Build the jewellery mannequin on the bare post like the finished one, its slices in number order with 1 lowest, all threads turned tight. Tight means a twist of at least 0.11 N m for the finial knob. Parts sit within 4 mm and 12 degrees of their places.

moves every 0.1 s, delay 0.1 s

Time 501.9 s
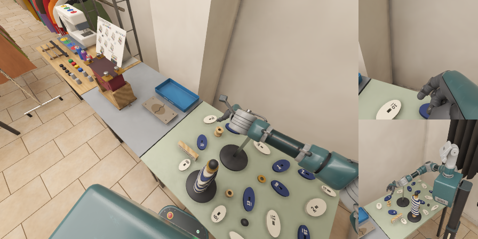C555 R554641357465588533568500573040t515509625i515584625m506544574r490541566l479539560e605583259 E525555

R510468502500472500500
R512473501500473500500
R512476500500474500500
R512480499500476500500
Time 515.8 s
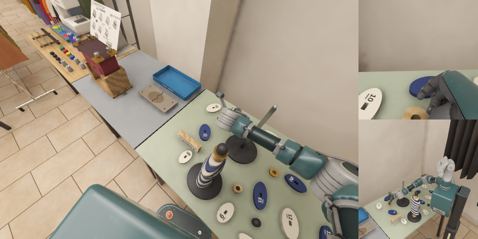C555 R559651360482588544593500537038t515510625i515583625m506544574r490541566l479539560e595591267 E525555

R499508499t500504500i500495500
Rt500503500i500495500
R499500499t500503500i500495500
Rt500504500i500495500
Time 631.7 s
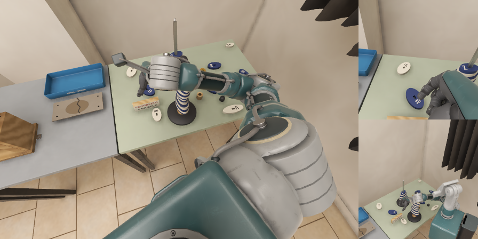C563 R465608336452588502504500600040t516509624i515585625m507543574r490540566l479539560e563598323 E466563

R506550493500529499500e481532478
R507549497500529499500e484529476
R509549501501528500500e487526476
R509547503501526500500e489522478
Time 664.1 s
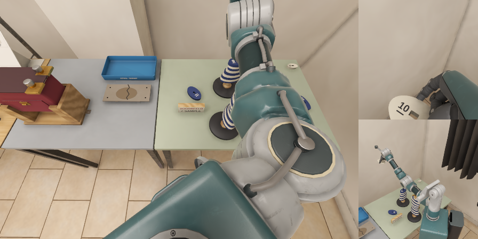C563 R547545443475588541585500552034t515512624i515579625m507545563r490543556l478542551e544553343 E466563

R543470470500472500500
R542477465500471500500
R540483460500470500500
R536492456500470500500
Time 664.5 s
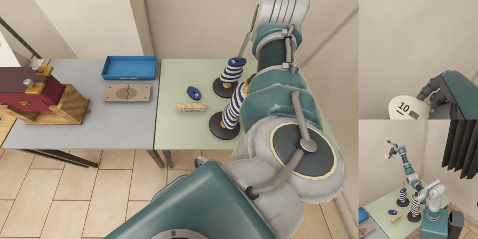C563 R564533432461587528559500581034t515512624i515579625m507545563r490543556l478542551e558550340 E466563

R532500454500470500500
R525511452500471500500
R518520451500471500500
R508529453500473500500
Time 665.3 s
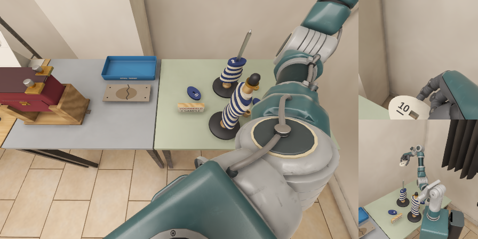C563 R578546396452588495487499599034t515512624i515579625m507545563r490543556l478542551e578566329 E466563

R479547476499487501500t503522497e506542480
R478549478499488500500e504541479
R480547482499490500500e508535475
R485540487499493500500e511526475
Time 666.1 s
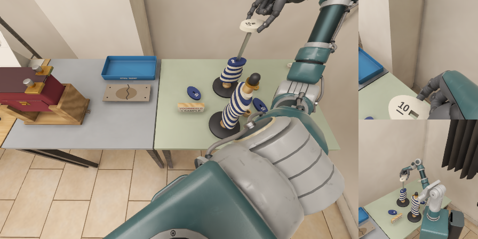C563 R566577383455587481461500592034t516513624i515579625m507545563r490543556l478542551e585591312 E466563

hold
hold
R500501499500499500500
R501502500e505497498
R502503500500499500500e508496496
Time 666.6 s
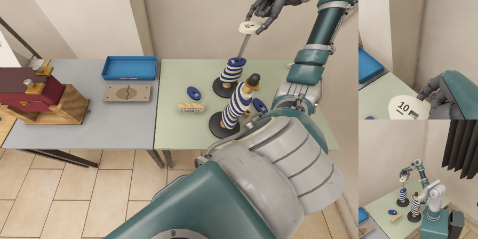C563 R566578383455587481461500592034t516513624i515579625m507545563r490543556l478542551e585591312 E466563

R502504499500499500500e508496495
R501505499e506498495
R500505499e506498495
R499505498t501521496e506499494
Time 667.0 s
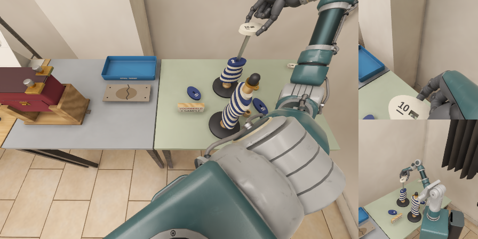C563 R567580383455587480460500592034t516513624i515579625m507545563r490543556l478542551e588590310 E466563

R499504498e506499494
R500505498e504500496
R500505499
R500505499
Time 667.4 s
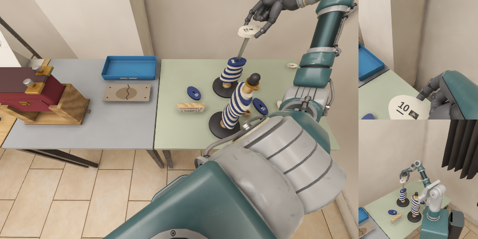C563 R567582383456587480460500591034t516513624i515579625m507545563r490543556l478542551e590590308 E466563

R499506498
R500504498
R500502498
hold
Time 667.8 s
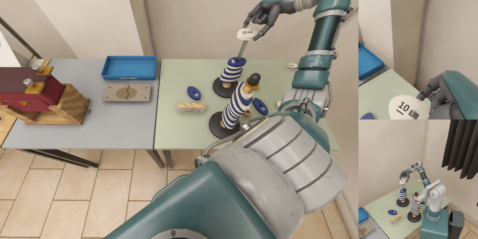C563 R567584383455587480460500591034t516513624i515579625m507545563r490543556l478542551e589591307 E466563

hold
hold
R499508498t500521497
R499518498500500499500
R499531498
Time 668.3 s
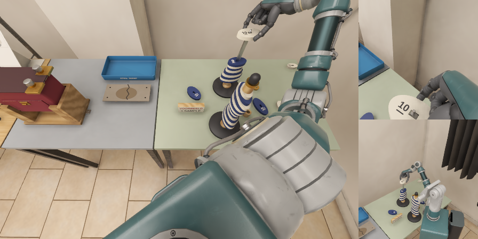C563 R567585383455587480460500592034t516513624i515579625m507545563r490543556l478542551e589592307 E466563

R499538499
R500543498
R500541498
R500535498
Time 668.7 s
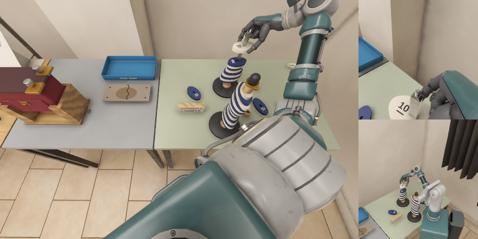C563 R567602383456588480460501591034t515513624i515579625m507545563r490543556l478542551e586601301 E466563

R499529499501500499500
R499520499
R500513498t501516498i501484498
R500506498t500505500i500495500
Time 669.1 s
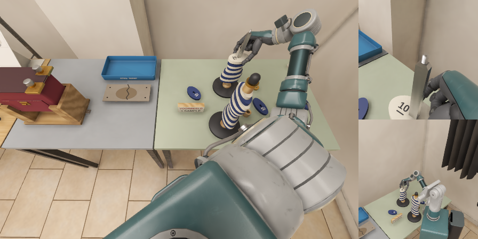C563 R566613383456588480460500591034t515513624i515579625m507545563r490543556l478542551e584605299 E466563

R500503499t500499500i500501500
Ri500501500
Rt499498500i500501500
R499499498t499498500i500502500
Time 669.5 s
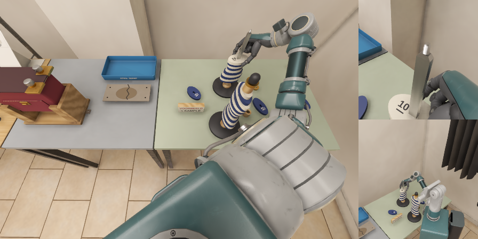C563 R567615384457588481460500591037t515511624i515581625m507545563r490543556l478542551e584605298 E466563

Rt499496500i500505500m500500502r500499501l500499501
Rt500497500i500504500m500499505r500500503
Rt500499500m500500506r500499504l501498505
R501497498t500498500i500502500m500500506r500498507l501499504
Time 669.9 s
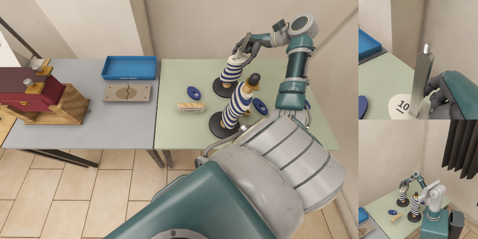C563 R567615383457588481460500591042t515507624i515585625m507544566r490543558l478541552e584606298 E466563

R507487495500503500500t500496500i500505500m500500506l501498504
R514475490500507500500i500505500r500500503l500499505
R520464483500512500500r500500502
R522458479500515500500r500500502
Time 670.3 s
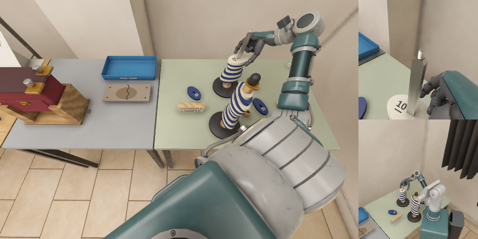C563 R570608381455588483466500594048t515504624i515590625m507544573r490541564l479539558e586605296 E466563

R514451486500515500500m500499501
R503447498500512500500
R489446509500508500500
R478448514500506500500
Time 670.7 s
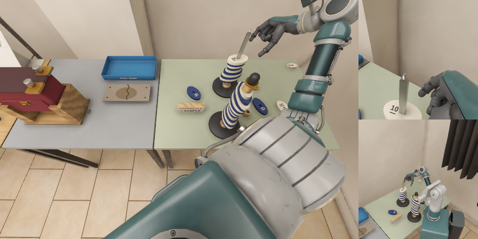C563 R575591378453588492483500599048t515504624i515590625m507543574r490541565l478539560e589602297 E466563

R467453514499506500500
R460459511500507500500
R454464508500507500500
R451468505500508501500
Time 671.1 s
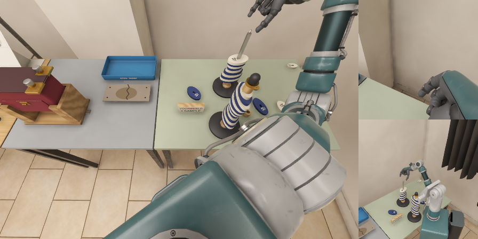C563 R563572384453588496492501600048t515504624i515590625m507543574r490541565l478539560e591590305 E466563

R453472501500508501500
R458476499501507501500e506475508
R468481497501506501500
R478486496500504501500
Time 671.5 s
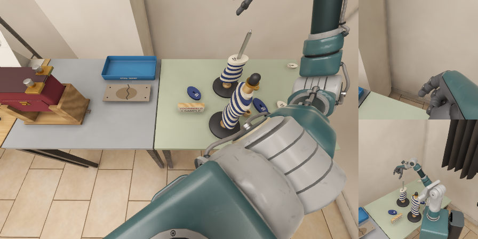C563 R545561385453588501503500600048t515504624i515590625m507543574r490541565l478539560e593580311 E466563

R489493497
R496497498
hold
hold
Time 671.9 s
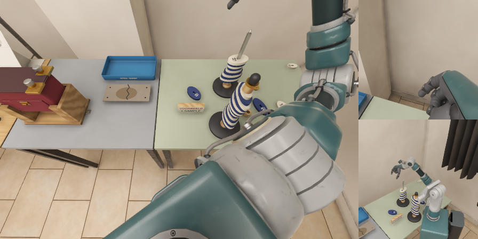C563 R539558385452588503507501600048t515504624i515590625m507543574r490541565l478539560e595575312 E466563

R500498498
R500492498e499495500
R500484498e499487500
R499477498e500479500
R499473498e501474501
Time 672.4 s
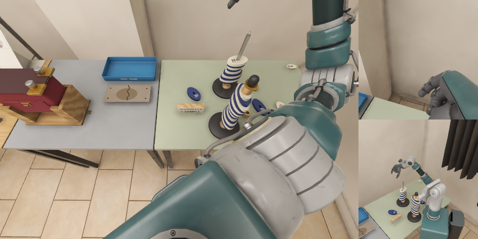C563 R539558385452588503506501600048t515504624i515590625m507543574r490541565l478539560e594574312 E466563

R500474499e501476501
R500478499e500480500
R500480498e499482500
R499479498e499481500
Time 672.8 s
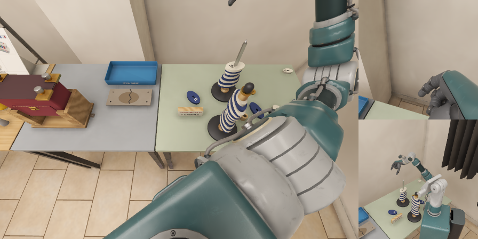C563 R539556385452588503506501600048t515504624i515590625m507543574r490541565l478539560e595573312 E466563

R499479498e499481500
R499478498e499480500
R500477498e500479500
R500479498e500481500
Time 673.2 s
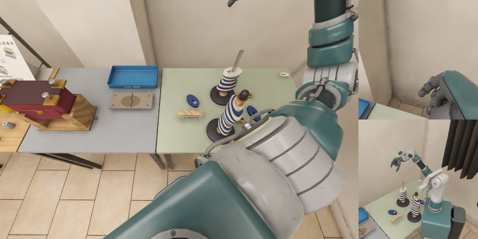C563 R539556385452588503506501600048t515504624i515590625m507543574r490541565l478539560e595573312 E466563

R500481498e500483500
R499484499e499486499
R499490499e498492499
hold
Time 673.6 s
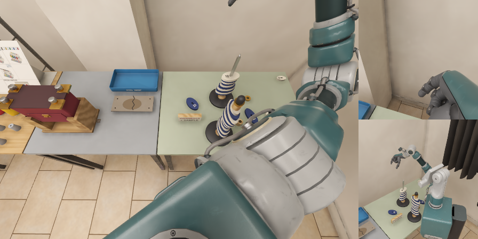C563 R539556385452588503506501600048t515504624i515590625m507543574r490541565l478539560e595573312 E466563

hold
hold
R500498498
hold
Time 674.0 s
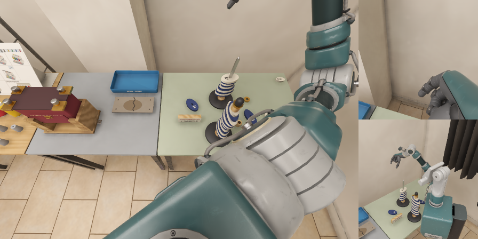C563 R539558385452588503506501600048t515504624i515590625m507543574r490541565l478539560e594575312 E466563

B495500494
B483499479
B468499460
R504497493 B455500444
B447501434
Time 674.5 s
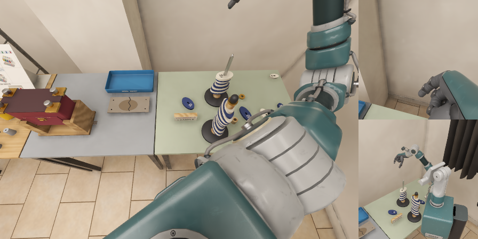C564 R540558384453588502506501600048t515504624i515590625m507543574r490541565l478539560e600575305 E466563

B445501432
B449500437
B459500449
B472500465
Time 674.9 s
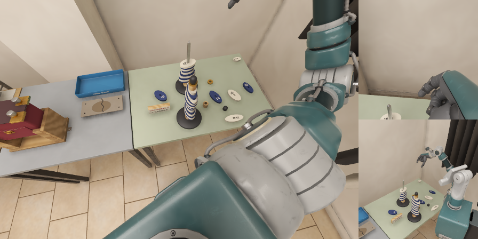C563 R538557385452588503506500600048t515504624i515590625m507543574r490541565l478539560e596575310 E466563

B488500484
hold
hold
hold
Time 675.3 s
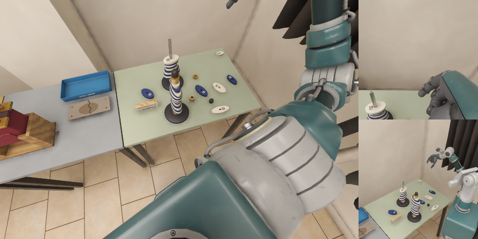C563 R538557385452588503506500600048t515504624i515590625m507543574r490541565l478539560e593574313 E466563

hold
hold
hold
hold
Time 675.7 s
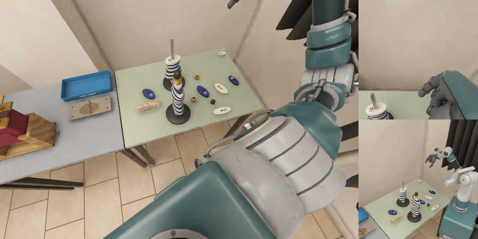C563 R539557385452588503506500600048t515504624i515590625m507543574r490541565l478539560e594575312 E466563

hold
hold
hold
R500500498
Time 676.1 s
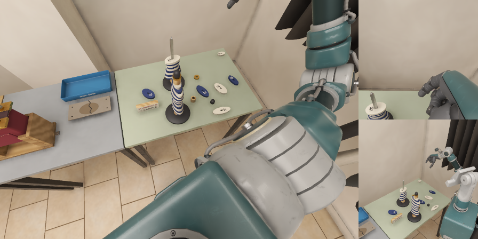C563 R539558385452588503506501600048t515504624i515590625m507543574r490541565l478539560e594575312 E466563

R500506500499502500500
R499516505497504500500e495511501
R497530510495507501500e490519502
R494544513493511501500e485527502
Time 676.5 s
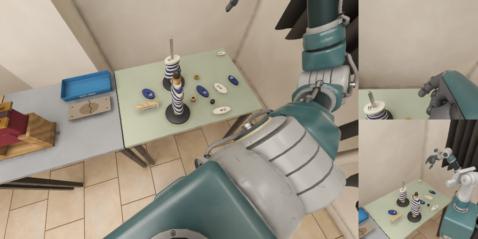C563 R539562387452588502510503599048t515504624i515590625m507543574r490541565l478539560e594576312 E466563

R489556514491514500500e480533501
R482565514490515499500e474537502
R474572512490515498500e468541502
R464576508491516497500e461543501
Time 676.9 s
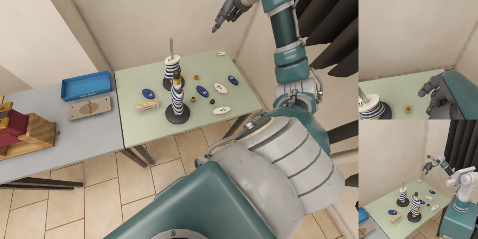C563 R534586393452588500529516594048t515504624i515590625m507543574r490541565l478539560e586589313 E466563

R452575502492515496500e455542500
R441570496495514495500e450540499
R432561491498512495500e445537497
R425550486501510495500e442532496
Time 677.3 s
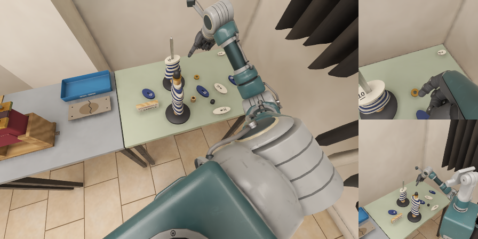C563 R514616393457590500548523585048t515504624i515590625m507543574r490541565l478539560e568605313 E466563

R420536481504508495500e441525495
R419524477507506496500e442520493
R421510475510504498500e445515492
R426501474511503499500
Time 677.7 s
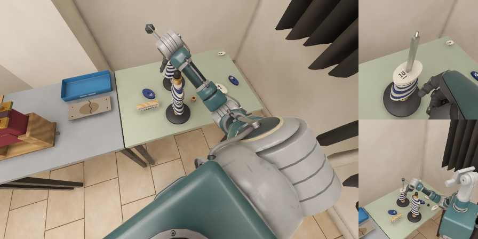C563 R482630386463592510558515580048t515504624i515590625m507543574r490541565l478539560e545617311 E466563

R435493474511502500500
R446489476510501501500
R458488480508500502500
R471491485506500502500
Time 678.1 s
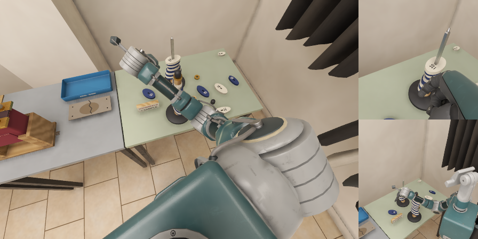C563 R458627377463589525560503580048t515504624i515590625m507543574r490541565l478539560e526620308 E466563

R484494492
R494497496
hold
hold
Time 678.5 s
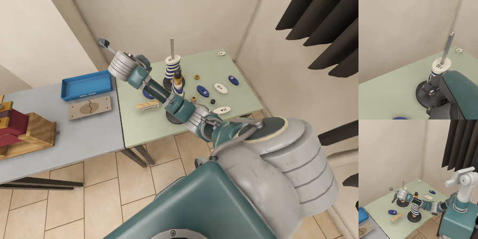C563 R452625375462588528560501580048t515504624i515590625m507543574r490541565l478539560e521620306 E466563

hold
R500502499501500500500
R500508499e501508501
R500516499e500516501
R500522498e500522500
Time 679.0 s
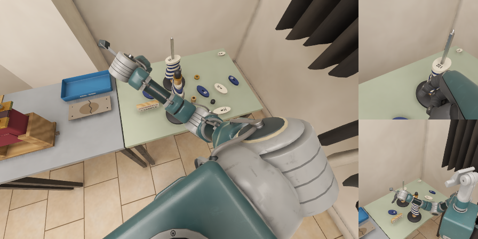C563 R452626375461588529560500580048t515504624i515590625m507543574r490541565l478539560e521620306 E466563

R500526499e500523498
R500525498e500523499
R500522498e500522501
R499521498e499522501
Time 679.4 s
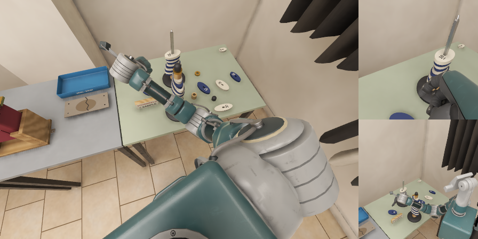C563 R452627375461588529560500580048t515504624i515590625m507543574r490541565l478539560e521622305 E466563

R499521499e499522501
R500522499e499522501
R500521499e500522501
R500522498e500522501
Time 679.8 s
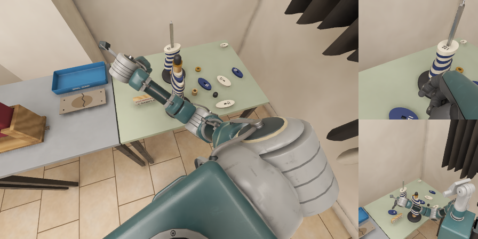C563 R452627375461588529560500580048t515504624i515590625m507543574r490541565l478539560e521622306 E466563

R500520498e499521501
R500515499e498520502
R500507499e498512503
hold
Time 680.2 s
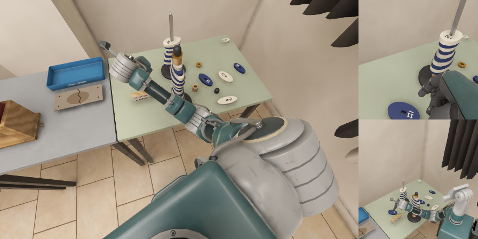C563 R452625375461588529560500580048t515504624i515590625m507543574r490541565l478539560e521621306 E466563

hold
hold
hold
R497512502500505500500
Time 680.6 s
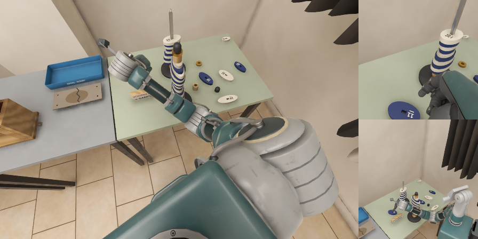C563 R452625375461588529560500580048t515504624i515590625m507543574r490541565l478539560e521620306 E466563

R494523505500510500500
R490534508500515500500
R490537512500516500500
R495534517500514499500
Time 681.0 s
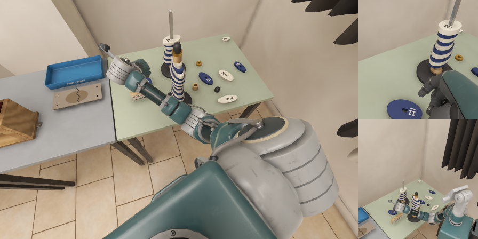C563 R449635378466588534572501570048t515504624i515590625m507543574r490541565l478539560e513620303 E466563

R501526521500509500500
R508522523
R511523521
R509520514e506498506
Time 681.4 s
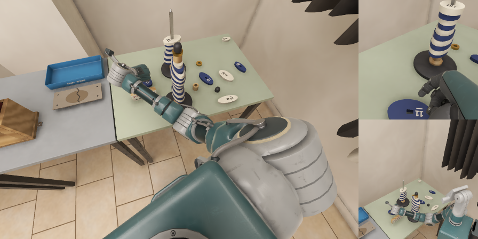C563 R450645386470588537579501562048t515504624i515590625m507543574r490541565l478539560e511619304 E466563

R503516505
R500509500
hold
hold
